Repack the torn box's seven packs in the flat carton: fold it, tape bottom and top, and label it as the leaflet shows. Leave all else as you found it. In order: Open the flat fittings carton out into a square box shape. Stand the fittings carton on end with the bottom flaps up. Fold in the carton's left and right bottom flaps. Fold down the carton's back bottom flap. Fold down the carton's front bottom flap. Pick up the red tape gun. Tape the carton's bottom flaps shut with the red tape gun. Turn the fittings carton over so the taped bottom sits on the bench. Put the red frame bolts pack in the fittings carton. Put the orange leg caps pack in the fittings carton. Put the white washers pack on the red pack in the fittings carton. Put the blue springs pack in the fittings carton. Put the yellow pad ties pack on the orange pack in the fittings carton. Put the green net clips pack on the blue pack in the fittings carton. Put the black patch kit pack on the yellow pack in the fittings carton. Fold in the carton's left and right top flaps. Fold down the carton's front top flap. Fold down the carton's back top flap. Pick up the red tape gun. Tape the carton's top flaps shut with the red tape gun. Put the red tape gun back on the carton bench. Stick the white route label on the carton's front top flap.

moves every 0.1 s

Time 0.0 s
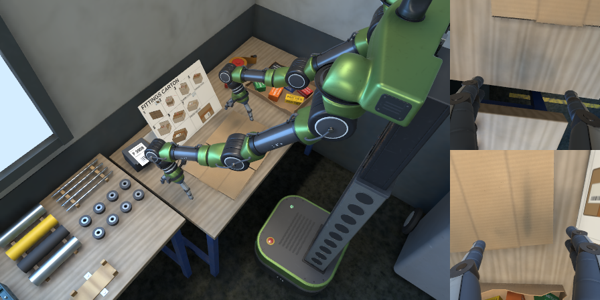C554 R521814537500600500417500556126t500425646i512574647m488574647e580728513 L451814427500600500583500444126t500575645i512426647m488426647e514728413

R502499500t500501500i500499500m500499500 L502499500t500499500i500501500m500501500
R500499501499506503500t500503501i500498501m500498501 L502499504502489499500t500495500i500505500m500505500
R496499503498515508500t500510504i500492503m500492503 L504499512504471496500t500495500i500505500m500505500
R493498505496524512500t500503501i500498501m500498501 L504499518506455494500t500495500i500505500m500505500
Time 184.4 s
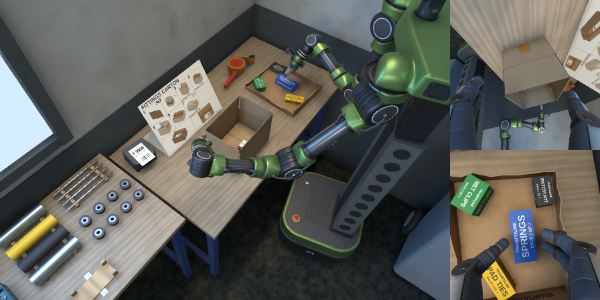C554 R593812610484595528568490573052t500465645i512534647m488534647e661779538 L491777451535578552441475577126t500575646i512426647m488426646e564759423

R501532503t500489500i500510500m500510500
R502544503
R502544502
R502537501
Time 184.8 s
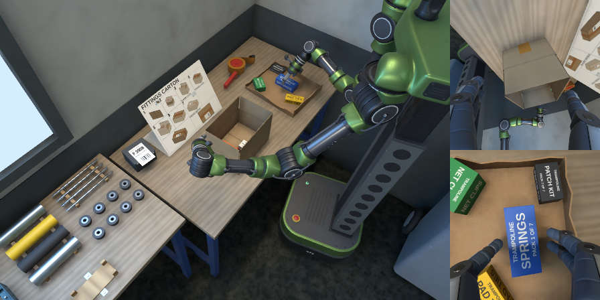C554 R593825611484595528568490573071t500455645i512543647m488543647e662779537 L491777451535578552441475577126t500575646i512426647m488426646e564759423

R501529501
R501518500
R501510500
hold
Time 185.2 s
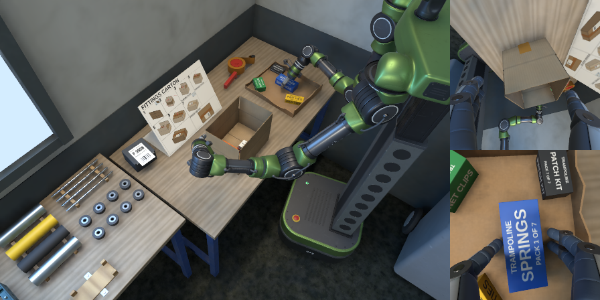C554 R594831611484595528568490573072t500454645i512544647m488544647e662779536 L491777451535578552441475577126t500575646i512426647m488426646e564759423

hold
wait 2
Rt500505500i500495500m500495500
hold
Rt500505500i500495500m500495500
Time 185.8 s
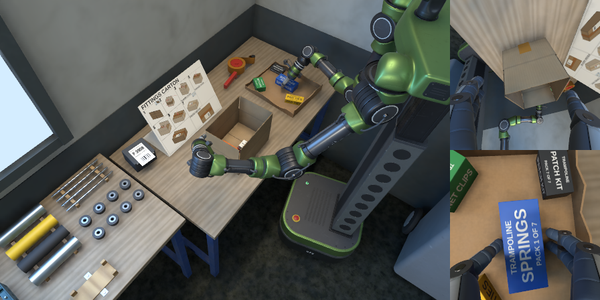C554 R594831611484595528568490573068t500457645i512542647m488542647e662779536 L491777451535578552441475577126t500575646i512426647m488426646e564759423

Rt500505500i500495500m500495500
Rt500505500i500495500m500495500
Rt500505500i500495500m500495500
Rt500499500i500495500m500495500
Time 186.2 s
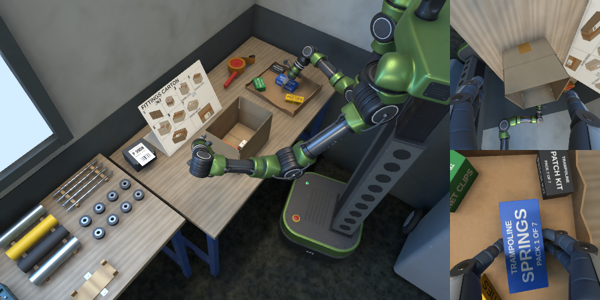C554 R594831611484595528568490573056t500462645i512535647m488535647e662779536 L491777451535578552441475577126t500575646i512426647m488426646e564759423

Rt500499500i500495500m500495500
Ri500494500m500495500
Ri500494500m500494500
Rt500503500i500498500m500498500
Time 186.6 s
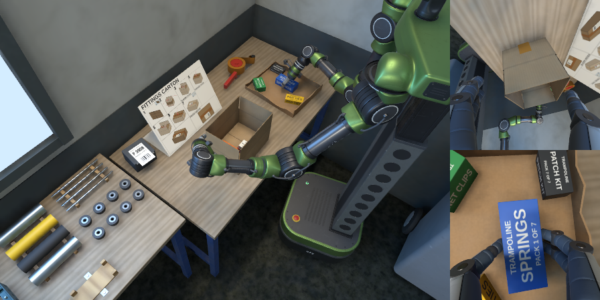C554 R594831611484595528568490573052t500461646i512531647m488531647e662779536 L491777451535578552441475577126t500575646i512426647m488426646e564759423

Rt500508499i500496499m500496499
Rt500512498i500493498m500493498
Rt500512498i500492498m500492498
Rt500512498i500490498m500491498
R501499500
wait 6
R501496500
R501490500
R501480500
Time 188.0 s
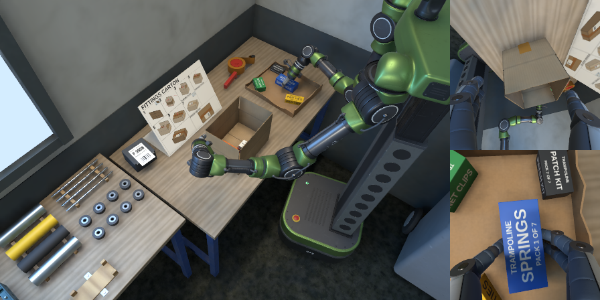C554 R594831611484595528568490573050t500463645i512530647m488530647e662779536 L491777451536578552441475577126t500575646i512426647m488426646e564759423

R500468500
R501458500
R501448499
R501452499
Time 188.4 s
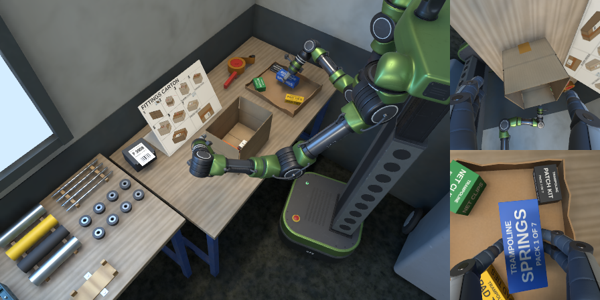C554 R593822611484595528568490573050t500463645i512530647m488530647e662779537 L491777451536578552441475577126t500575646i512426647m488426646e564759423

R501466499
R501483499500501500500
hold
hold
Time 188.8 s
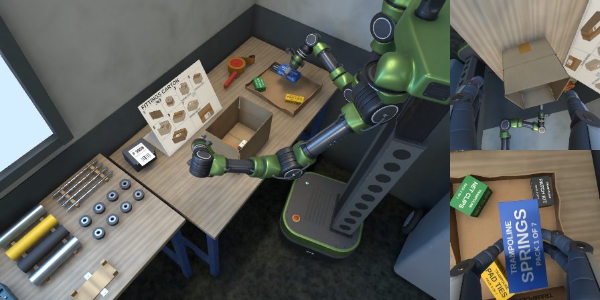C554 R593812611484595528568490573050t500463645i512530647m488530647e661779538 L491777451536578552441475577126t500575646i512426647m488426646e564759423

hold
R489488480500499501500
R476477460
R465468443500498501500
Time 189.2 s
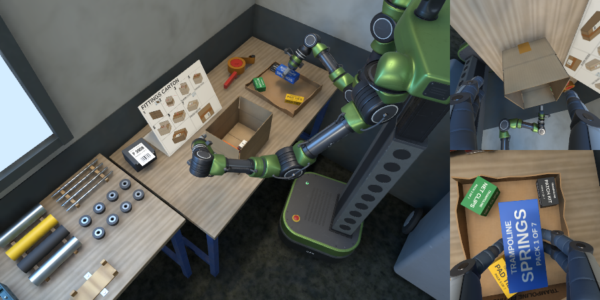C554 R591810607484595528568490573050t500463645i512530647m488530647e662779537 L491777451535578552441475577126t500575646i512426647m488426646e564759423

R461465436500498500500
R460464435
R459464435499498500500
R459464435499498501500
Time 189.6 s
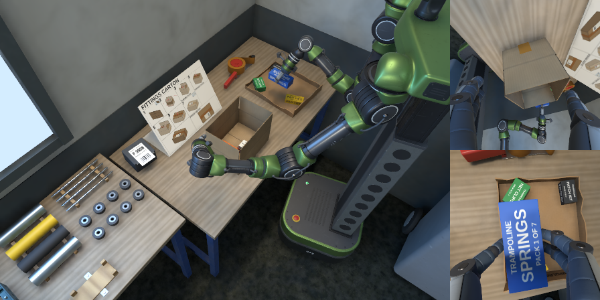C554 R576798584484595528566489574050t500463645i512530647m488530647e662779536 L491777451536578552441475577126t500575646i512426647m488426646e564759423

R459464435499498501500
R459465435499498501500
R459466435499498501500
R458466435
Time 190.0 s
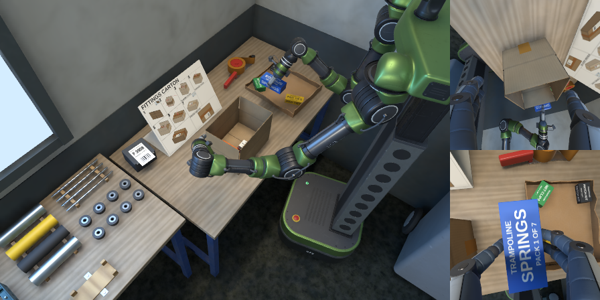C554 R563788564483595528565490575050t500463645i512530647m488530647e656778538 L491777451536578552441475577126t500575646i512426647m488426646e564759423

R458467435499498501500
R457468435
R456470435499498501500
R454472436
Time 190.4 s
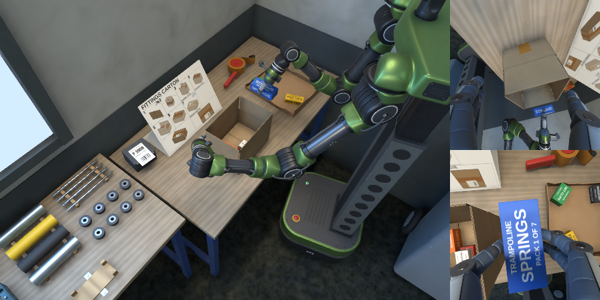C554 R549779544482595527564490576050t500463645i512530647m488530647e642776537 L491777451536578552441475577126t500575646i512426647m488426646e564759423

R453474436499498501500
R451479437
R450487439499498501500
R455510448
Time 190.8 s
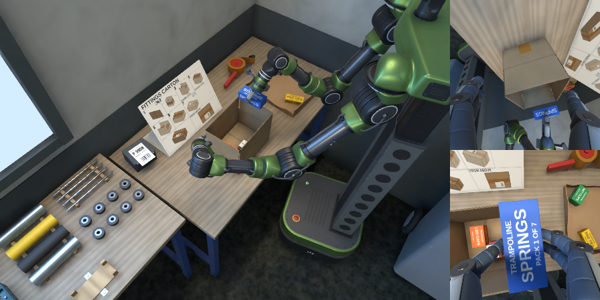C554 R533774524482595526563491577050t500463645i512530647m488530647e626771531 L491777450536578552441475577126t500575646i512426647m488426646e564759423

R464534460
R478558476
R489571489
R497576497
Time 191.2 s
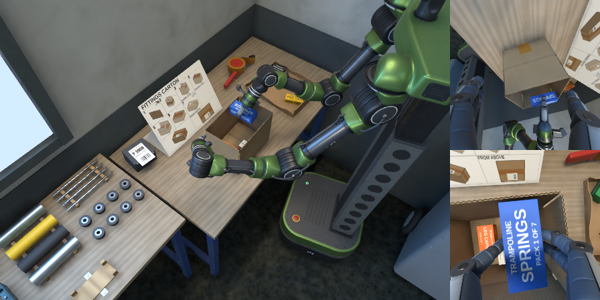C554 R525788515482595526562491578050t500463645i512530647m488530647e624770528 L491777450536578552441475577126t500575646i512426647m488426646e565759423

R501576501
R503569502
R503561502
R503551502
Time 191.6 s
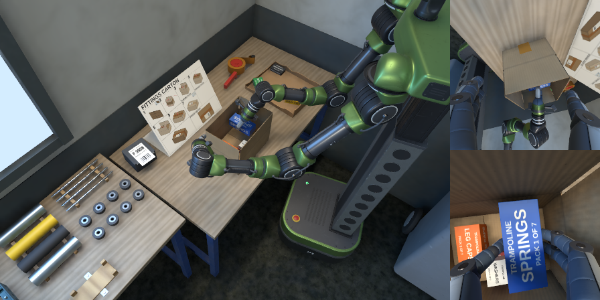C554 R525810515481595526562491578050t500463645i512530647m488530647e630773529 L491777451536578552441475577126t500575646i512426647m488426646e565759423

R502543501
R502535501
R502530501
R502524501
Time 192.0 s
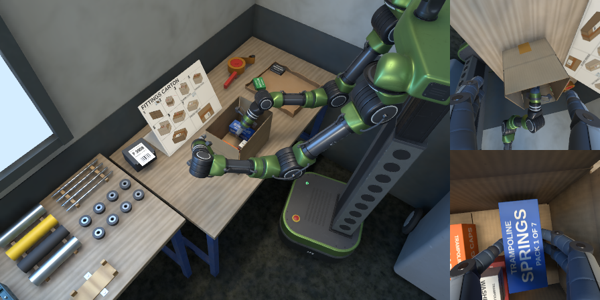C554 R525824516481595526562491578050t500463645i512530647m488530647e632773529 L491777450536578552441475577126t500575646i512426647m488426646e565759423

R502520501
R502512500
hold
hold
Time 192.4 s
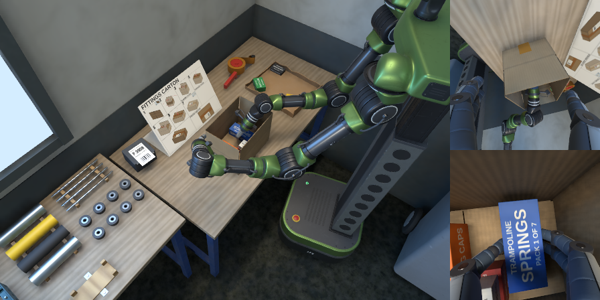C554 R525830516481595526562491578050t500463645i512530647m488530647e632773530 L491777450536578552441475577126t500575646i512426647m488426646e565759423

hold
hold
hold
hold
R502497501
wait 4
R501499500t500506499i500495499m500495499
